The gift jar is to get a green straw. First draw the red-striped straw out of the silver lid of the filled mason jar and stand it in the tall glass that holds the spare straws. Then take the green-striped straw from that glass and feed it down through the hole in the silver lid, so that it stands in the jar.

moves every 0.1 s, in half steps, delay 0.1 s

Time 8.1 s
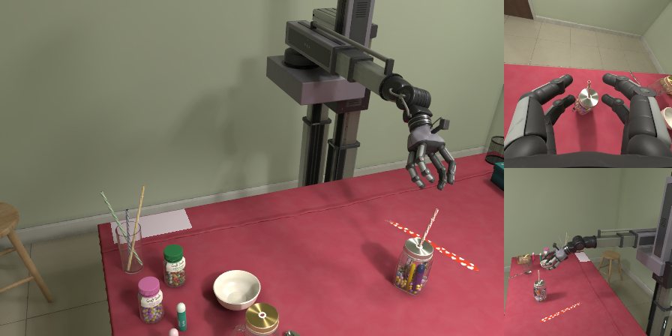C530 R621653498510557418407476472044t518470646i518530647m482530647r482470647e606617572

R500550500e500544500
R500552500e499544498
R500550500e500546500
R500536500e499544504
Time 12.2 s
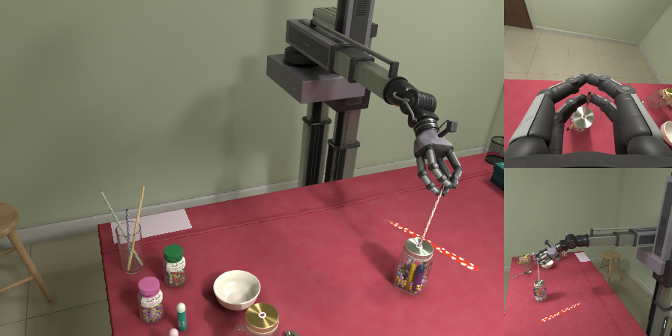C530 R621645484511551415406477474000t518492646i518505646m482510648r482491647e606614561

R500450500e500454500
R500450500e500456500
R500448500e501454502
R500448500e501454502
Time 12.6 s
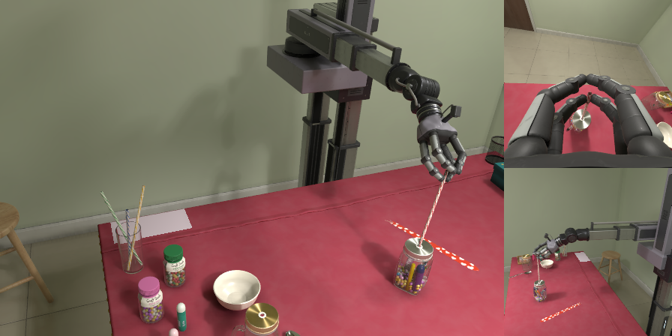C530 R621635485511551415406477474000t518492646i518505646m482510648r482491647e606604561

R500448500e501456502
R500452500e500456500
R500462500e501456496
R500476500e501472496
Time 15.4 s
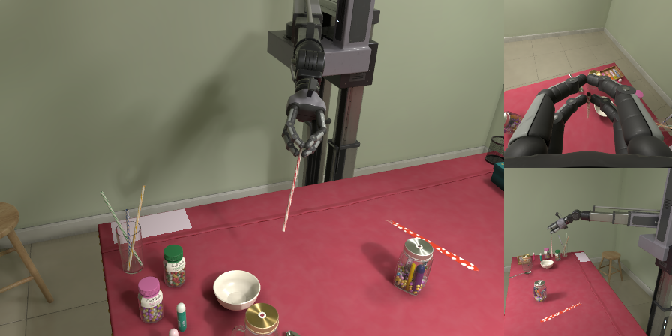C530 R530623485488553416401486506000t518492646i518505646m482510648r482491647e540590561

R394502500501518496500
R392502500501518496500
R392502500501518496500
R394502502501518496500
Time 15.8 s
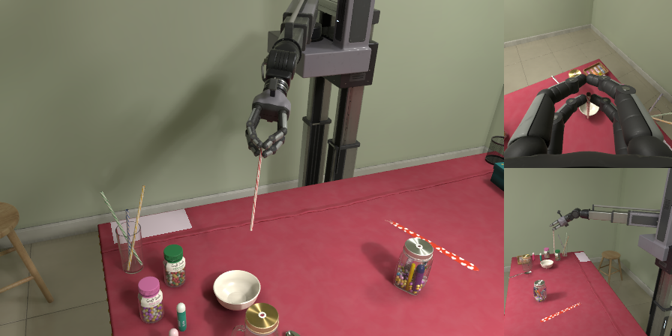C530 R507623485479554419402490518000t518492646i518505646m482510648r482491647e524590559

R393502504501518496500t500502499i500497499
R391504505501518496500
R391504505501518496500
R394502506501516496500
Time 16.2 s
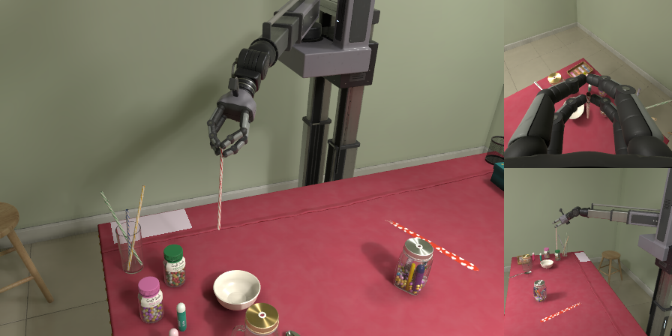C530 R484624486471555422405494531000t518492646i518505646m482510648r482491647e509590558

R396502507499516496500
R393502509501516496500
R391504511501514497500
R394504512501512497500
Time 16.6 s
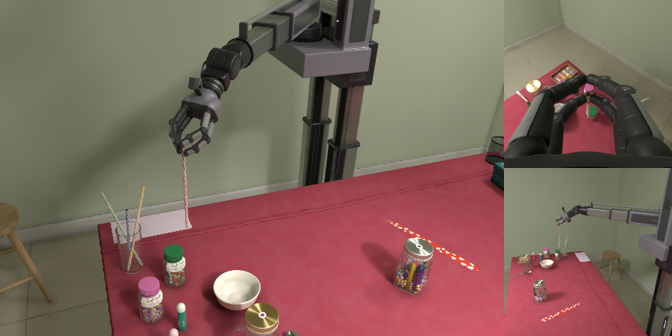C530 R461625487464556426409497542000t518492646i518505646m482510648r482491647e492590556

R395502514499512498500
R393502517499510498500
R400502519499506498500
R421502516500504500500
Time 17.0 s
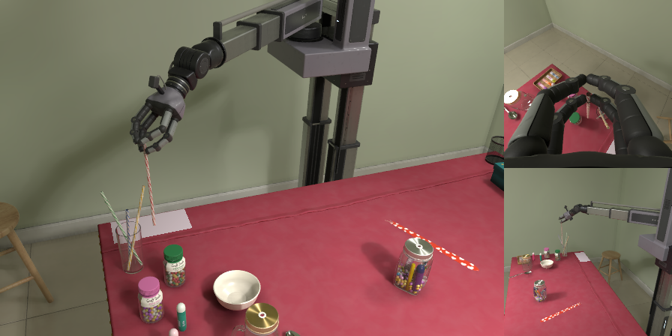C530 R438625490459557429413499549000t518492646i518505646m482510648r482491647e474590556

R445500513i500496498
R473500508
hold
R500500500
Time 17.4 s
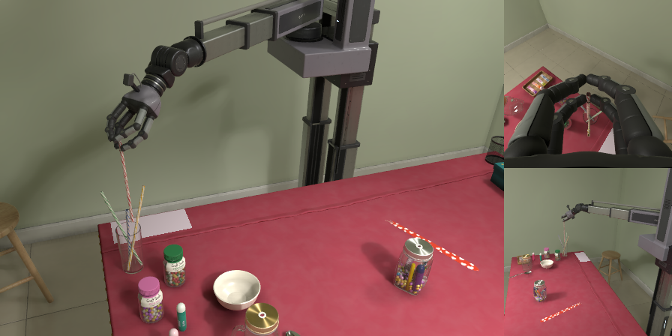C530 R425625493458558430414499550000t518492646i518505646m482510648r482491647e463590558

hold
hold
R503506486504500501500
R505510473509500501500
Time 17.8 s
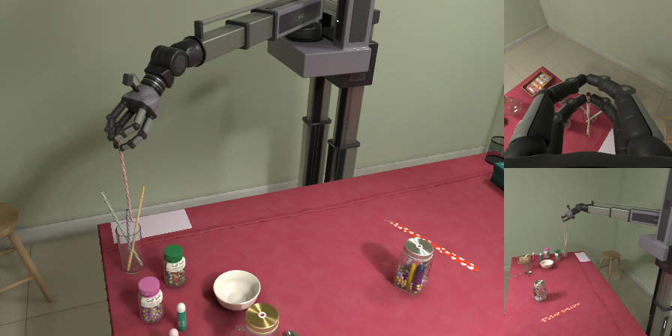C530 R425625493458557430414499550000t518492646i518505646m482510648r482491647e463590558

R506514464509500501500
R505512466509500501500
R504508482
hold
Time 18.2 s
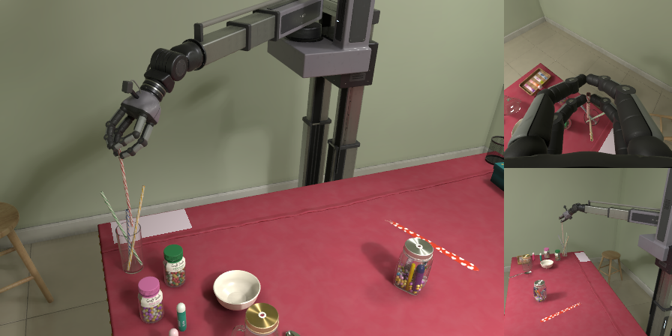C530 R426628487458561433414495550000t518492646i518505646m482510648r482491647e464590550

hold
R500500500
hold
R500508500500500500500e500506500
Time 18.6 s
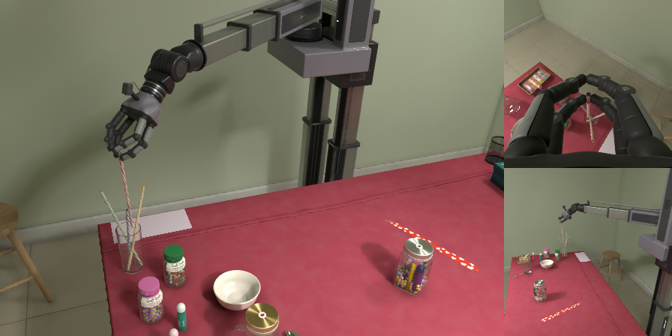C530 R426628486458562434414494550000t518492646i518505646m482510648r482491647e464590549

R500518500e500518500
R500532500e500532500
R500546500e497540499
R500556500e496546495
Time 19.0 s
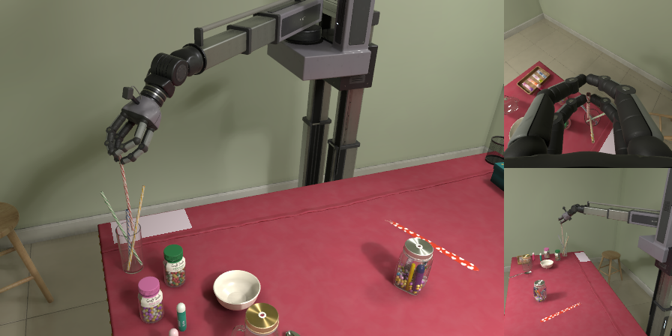C530 R426632486458562434414494550000t518492646i518505646m482510648r482491647e464594549

R500558500e496546495
R500556500e497546497
R500550500e499544498
R500550500e499544498
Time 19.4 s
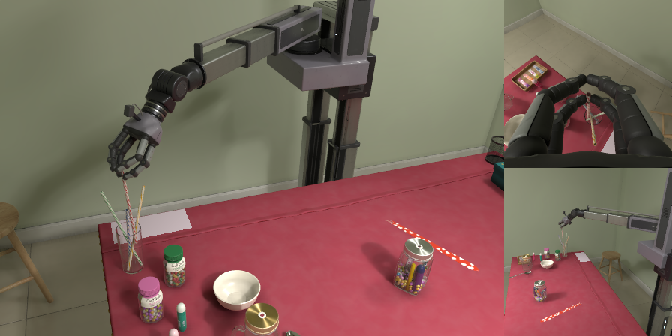C530 R426643486458564435414495550000t518492646i518505646m482510648r482491647e464604548

R500552500e499546498
R500552500e499546498
R500550500e499544498
R500550500e499546498
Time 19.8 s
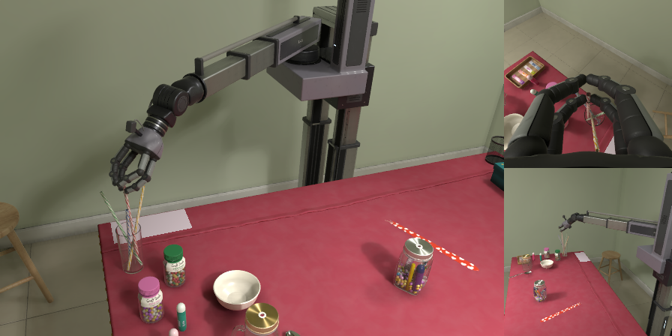C530 R426653486458563435414495550000t518492646i518505646m482510648r482491647e464614548

R500544500e501544502
R500534500e501540504
R500518500e501522502
hold
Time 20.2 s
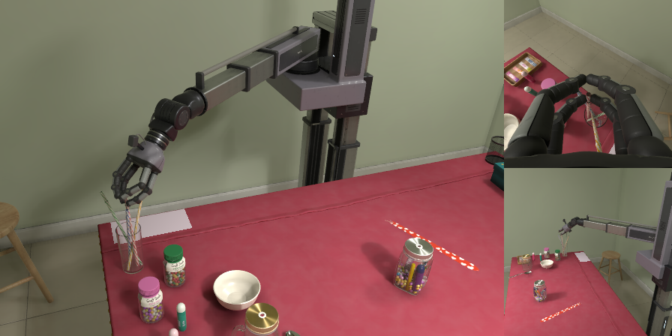C530 R426661486458562434414494550000t518492646i518505646m482510648r482491647e464623549

hold
hold
hold
Rt500502499i500498499m500492497r500507497
Rt500497500i500504500m500499498r500501499
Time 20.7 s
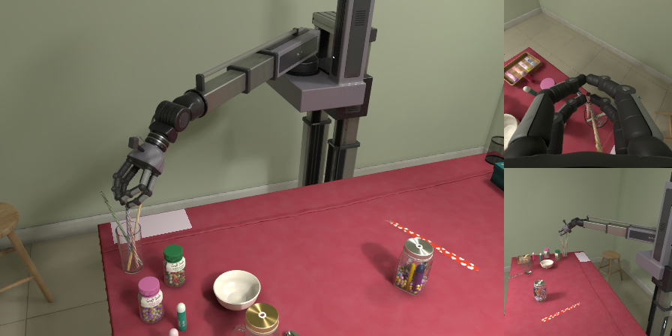C530 R426662486458562434414494550000t518492646i518505646m482510648r482491647e464624549

Rt500489500i500514501m500508499r500491499
Rt500485500i500518500m500513499r500487499
Rt500489501i500515501m500513500r500486500
Rm500508500r500491500
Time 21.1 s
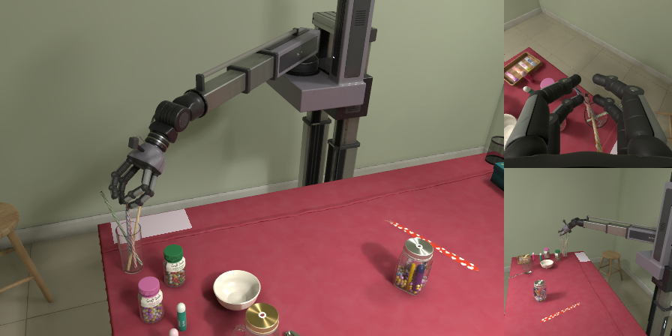C530 R426662486458562434414494550021t518480646i518518646m482518646r482483646e464624549

Rr500496500
Ri500501500
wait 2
R500496500498500501500
R501486502493500505500
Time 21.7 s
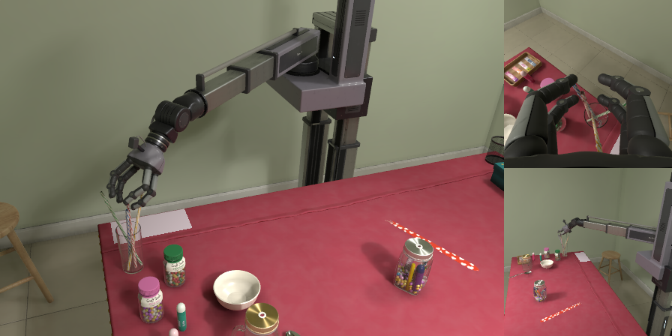C530 R426662486458562434414495550029t518477647i518523647m482523646r482477646e464624549

R500472506486498507500
R496460512477496508500
R488456521473492503500
R479464531475486496500
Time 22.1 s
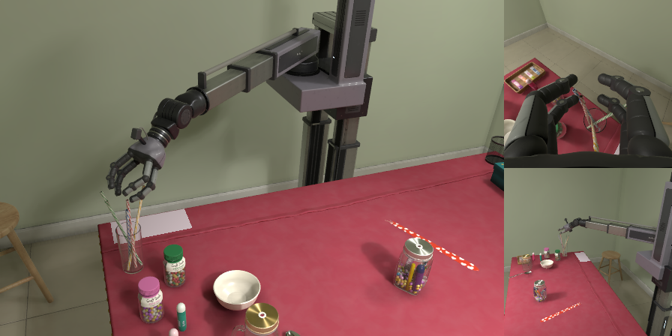C530 R426655487457551426413497549029t518477647i518523647m482523646r482477646e465624553

R472474535479482488500
R467482537483480483500
R466486536486478479500
R465486538486478479500
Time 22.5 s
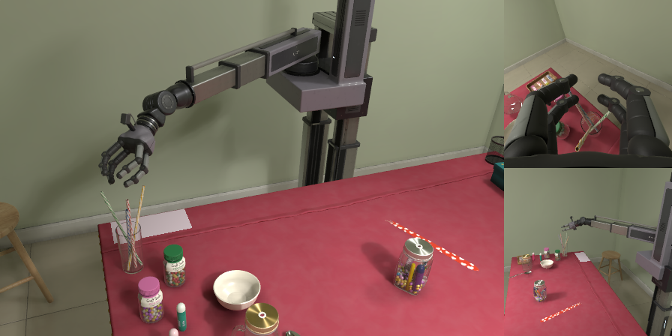C530 R420650495471543414408511537029t518477647i518523647m482523646r482477646e454624566

R466486536488478479500
R466490536492476477500
R463500534498478477500
R467518531508480480500
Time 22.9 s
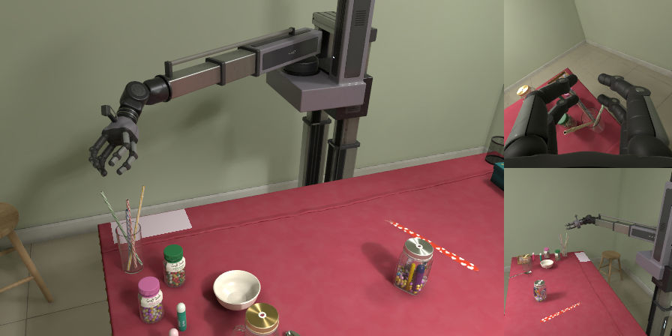C530 R413648502493539408406528520029t518477647i518523647m482523646r482477646e437624577

R475530524515484484500
R485532512517490489500
R493526505516496496500
R498514501
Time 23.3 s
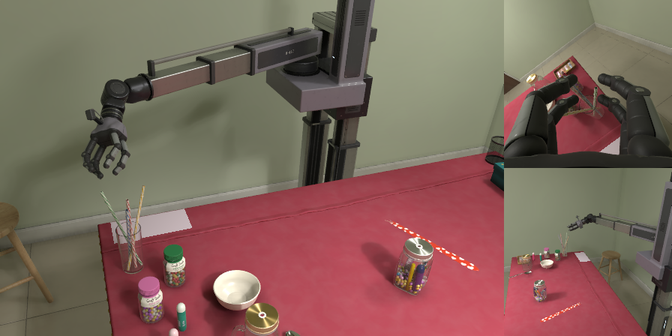C530 R409654507506549413408536514029t518477647i518523647m482523646r482477646e423624579

R500506500
hold
hold
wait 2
R500506500
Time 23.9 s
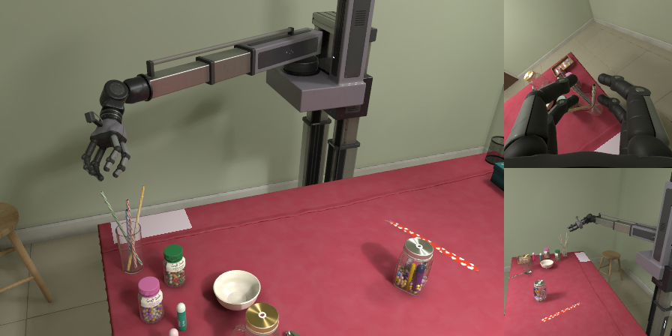C530 R409655507506551414408536515029t518477647i518523647m482523646r482477646e423624578

R500520500e502520499
R500536500e502536499
R500550500e501544497
R500558500e501546496
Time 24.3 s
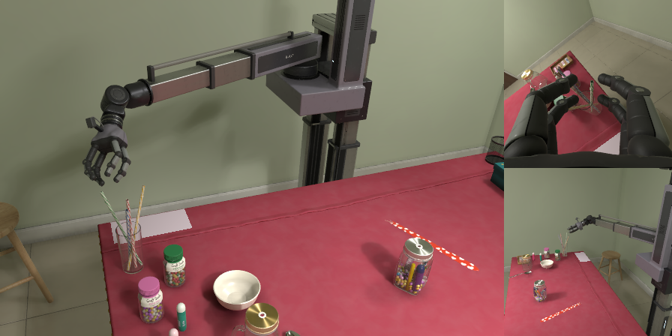C530 R409660507506551414408535515029t518477647i518523647m482523646r482477646e423628578

R500558500e501546496
R500554500e501546497
R500546500e500544500
R500532500e499538504
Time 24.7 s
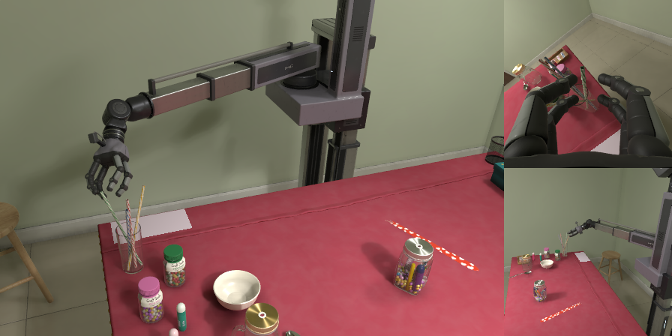C530 R409671507506552415408535515029t518477647i518523647m482523646r482477646e423638577

hold
hold
hold
hold
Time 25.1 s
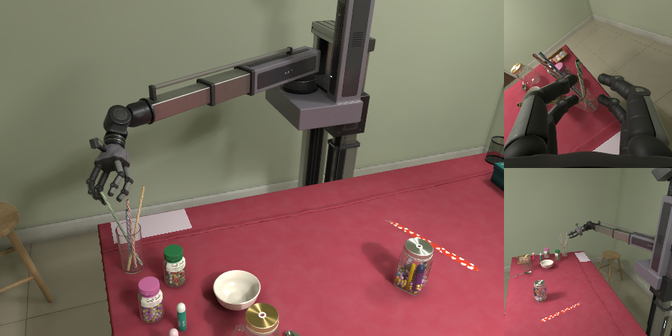C530 R409674507506551414408536515029t518477647i518523647m482523646r482477646e423643578

hold
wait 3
R501498480t500506499i500495500m500495500r500504500
R505498462
R508498450499502503500t500506500i500495500r500504500
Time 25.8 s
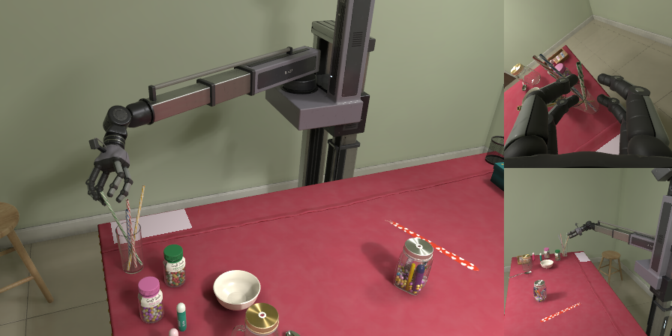C530 R409674504506550414408536515025t518480647i518521647m482521647r482478646e423643576

R508498457t500505500i500495500m500495500r500504500
R507498472t500504500i500495500m500495500r500504500
Rt500505500i500495500m500495500r500504500
Rt500505500i500495500m500495500r500504500
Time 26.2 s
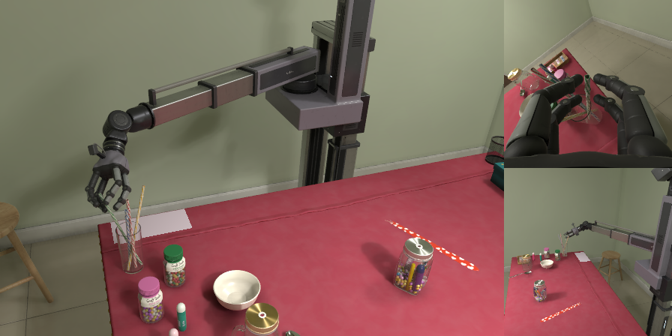C530 R411674497504550414407535515013t518486646i518515647m482515647r482483646e424643569

Rt500505500i500495500m500495500r500504500
Rt500505500i500495500m500495500r500504500
Rt500505500i500495500m500495500r500504500
Rt500504500i500495500m500495500r500504500
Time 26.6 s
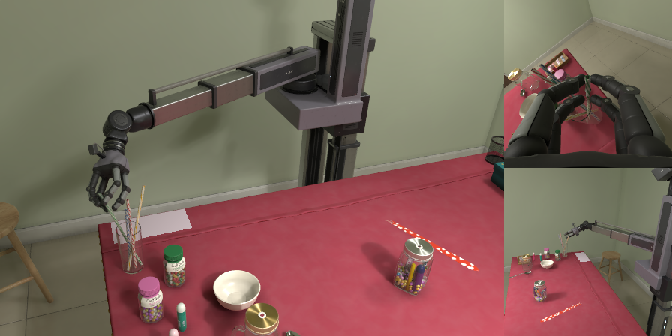C530 R411674497504550414407535515001t518492647i518510647m482510647r482487646e424643569

Rt500503500i500495500m500495500r500504500
Rr500505500
Rt500501499m500500499r500505500
Rt500501499m500500499r500505500
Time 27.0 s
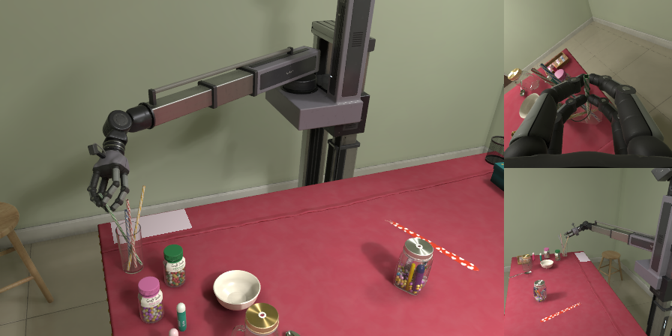C530 R411674497504550414407535515000t518494647i518507648m482507647r482491647e424643569

Rt500505498i500492497m500493497r500504498
Rt500511495i500485493m500486494r500510494
R500492500t500514494i500481490m500481492r500514492e497492499
R500482500t500509495i500490494m500485493r500511494e497482499
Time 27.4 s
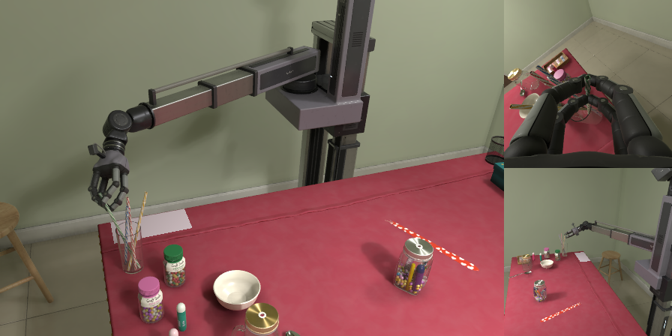C530 R411674497504550414407535515000t518496646i518502646m482505646r482494646e424643569

R500470500t500510495i500487493m500486493e497470499
R500458500e498462501
R500448500t500508496i500489495m500489495r500509496e499456503
R500440500t500507497i500491496m500491496r500507497e499454504
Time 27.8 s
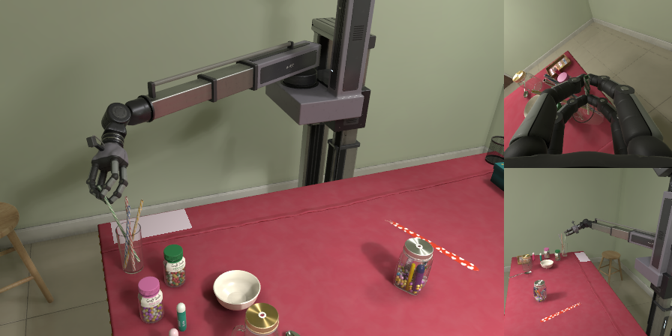C530 R411666497504550413407535515000t518494647i518504646m482504646r482493646e424637569

R500444500e499456503
R500446500e498454501
R500450500t500509496e498456501
R500450500e498456501
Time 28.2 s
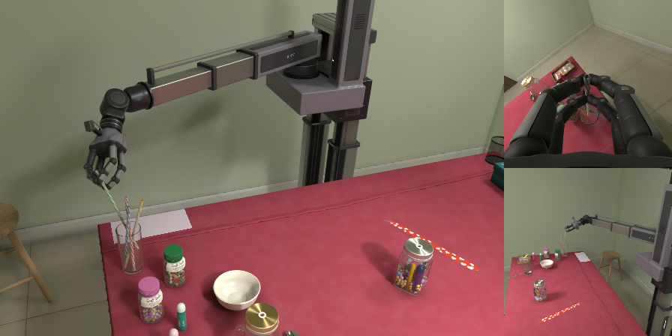C530 R411656497505548413407535515000t518494647i518505647m482504646r482493646e424627569

R500450500e500456500
R500448500e498454501
R500446500e498454501
R500448500e498454501
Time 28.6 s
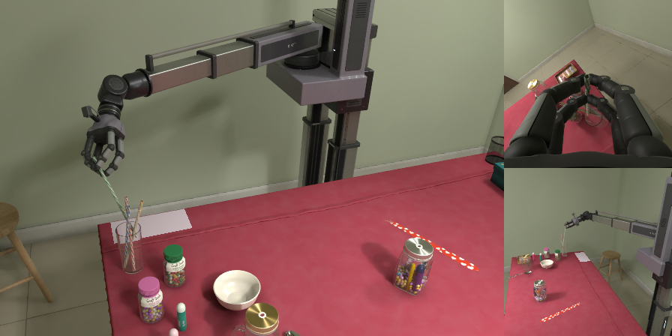C530 R411646497505549413407535515000t518494647i518505647m482504646r482493646e424617569

R500450500e500456500
R499450498t500507497e500456500
R499450498e499456498
R500456500e499456498
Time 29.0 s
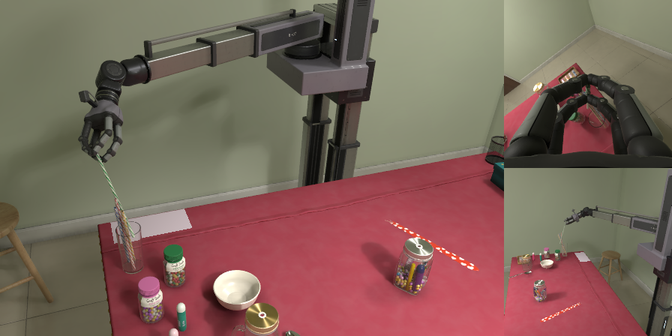C530 R410636497505549413407535515000t518496647i518505647m482504646r482493646e424607569

R501468502e499462498
R500482500e499478498
hold
hold
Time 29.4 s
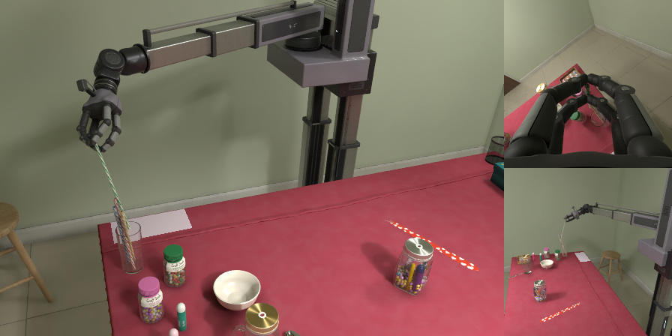C530 R411630497504550414407535515000t518495647i518506647m482504646r482493646e424599569

hold
hold
R502498499498498501500
R502498499498494501500
R503496501497490503500
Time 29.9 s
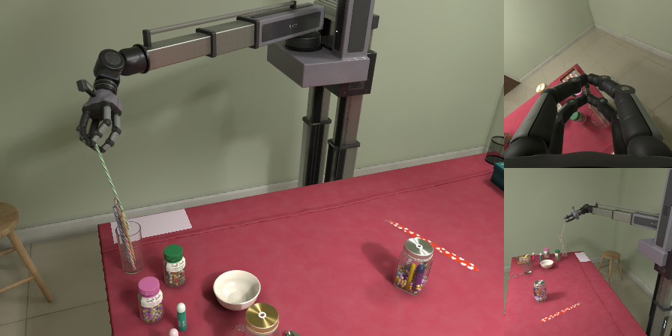C530 R411630497505550413407534515000t518495647i518506647m482504646r482493646e424599569

R503494501496486506500
R504492501494482508500
R504492499494478508500
R506492498493474509500
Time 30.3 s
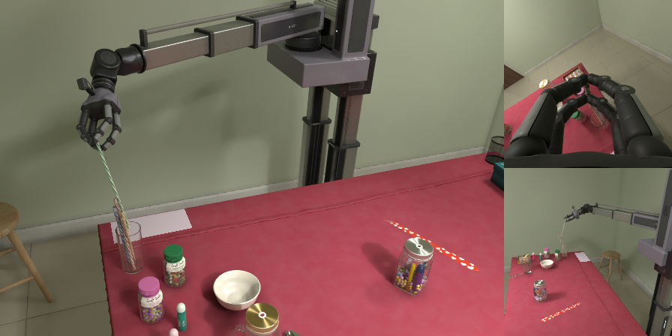C530 R411629497511548413405531505000t518495647i518506647m482504646r482493646e421599569

R506490500491472512500
R508492504491470512500
R508492506491470512500
R506494506491470512500
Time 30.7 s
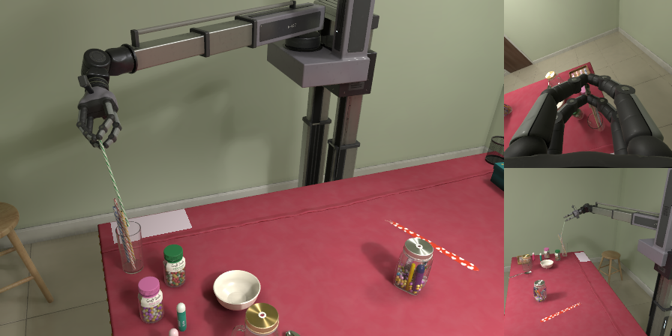C530 R413627497525545414404523484000t518495647i518506647m482504646r482493646e415599568

R509494507491470512500
R508496512491470512500
R509496514491470512500
R508498516493472511500
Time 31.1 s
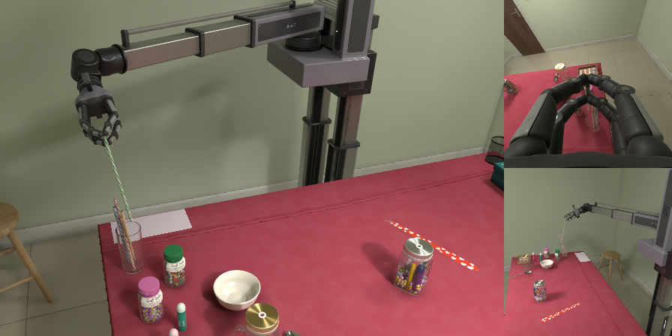C530 R416625499540543419408513462000t518495647i518506647m482504646r482493646e409599567

R506500517493476509500
R504500518494478508500
R503500520496480508500
R502498518498486505500
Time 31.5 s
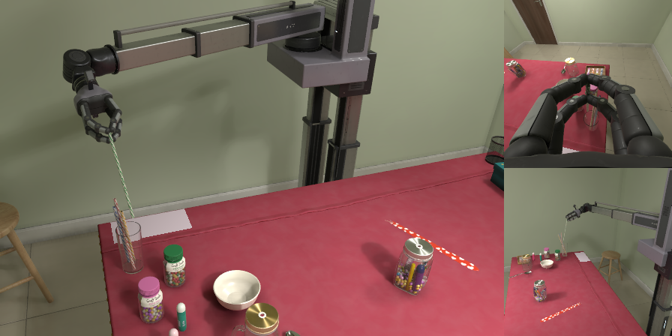C530 R417625503551542425416504445000t518495647i518506647m482504646r482493646e404600566

R500498519497490503500
R499500515
R498502513
R499502509t500507496i500490495r500509496
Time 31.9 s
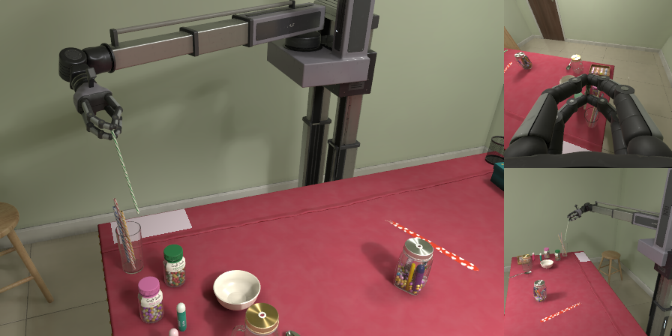C530 R417625507556542428421500439000t518496647i518504646m482504646r482493646e401599568

R500500506t500509496i500487494m500488495r500511495
R499500503t500506497i500491496m500491496r500508497
Rt500508497i500489495m500489495r500510496
Rt500507497i500490496m500491496r500508497
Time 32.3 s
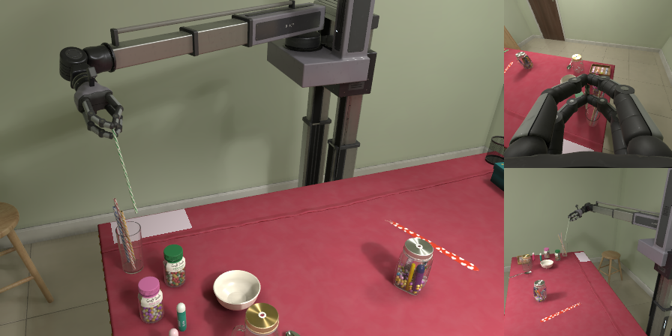C530 R417625508556542428421500439000t518495647i518505647m482504646r482493646e401599569

Rt500508496i500489494m500490495r500510495
Rt500507496i500490495r500509496
hold
Rr500509496
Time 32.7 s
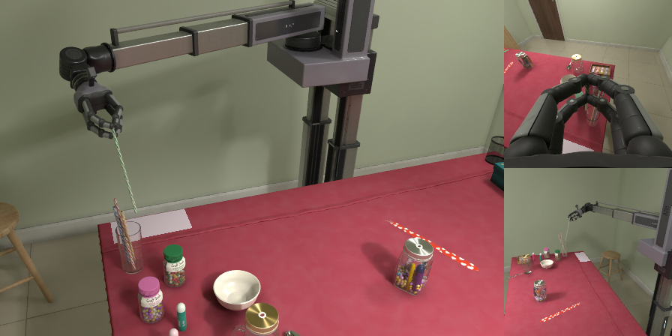C530 R417625508556542428421500439000t518495647i518505647m482504646r482493646e401599569

Rt500507497
hold
Rt500509496i500487494m500488494r500511495
Rt500508497i500489495m500490496r500509496
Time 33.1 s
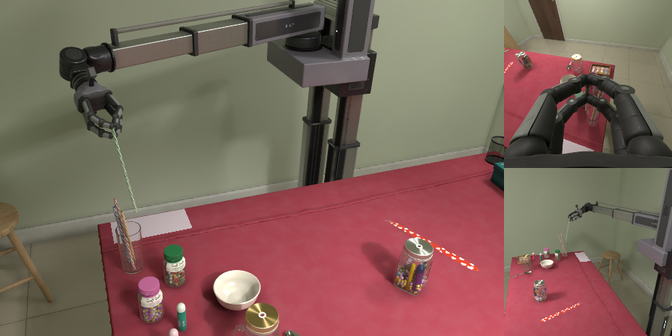C530 R417625508556542428421500439000t518495647i518505647m482504646r482493646e401599569

Ri500489495m500491496r500508497
Rt500507497i500490495m500490496r500509496
Rt500509496i500487494m500488494r500511495
Rt500510495i500486493r500512494
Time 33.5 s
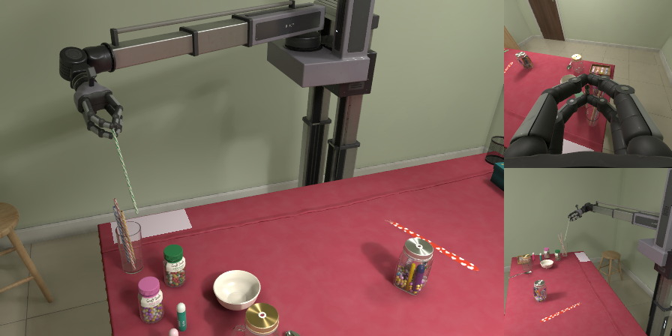C530 R417625508556542428421500439000t518495647i518505647m482504646r482492646e401599569

Ri500485493m500487493r500513494
Rt500506497i500491496m500492496r500508497
R496502499t500508496i500488494m500489494r500510495
R490502497t500510495i500485493m500487494r500513494
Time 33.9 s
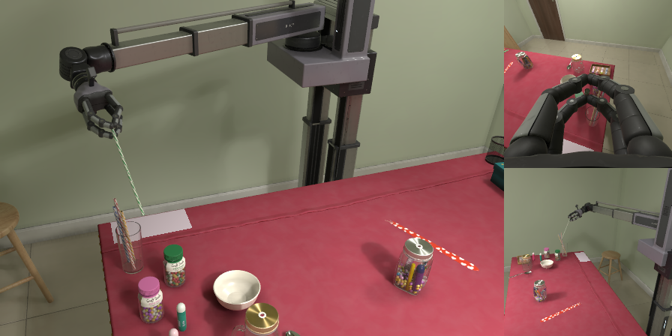C530 R417625508556542428421500439000t518496647i518505647m482504646r482493646e401599569

R485500495t500511495i500484492m500486493r500514494
R482500496t500513494i500482491m500484492r500516493
R479500495t500513493i500481489m500482490r500518491
R479500495t500513493i500481489r500517491
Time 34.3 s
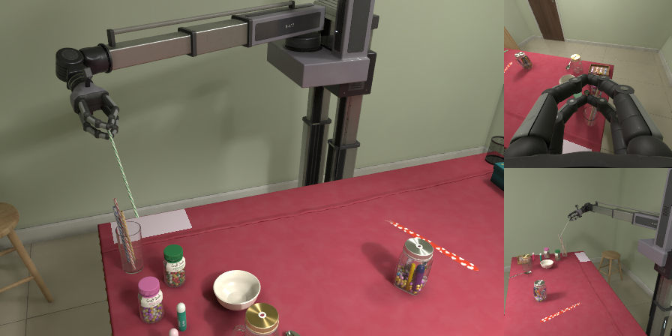C530 R415625507556542428421500439000t518496647i518504647m482504646r482493646e398600569

R481500494i500482490m500483491r500516492
R483500495t500511495i500484492m500486493r500513494
R486500497t500509496i500487494m500488494r500511495
R491500499t500512495i500484493m500486493r500513494
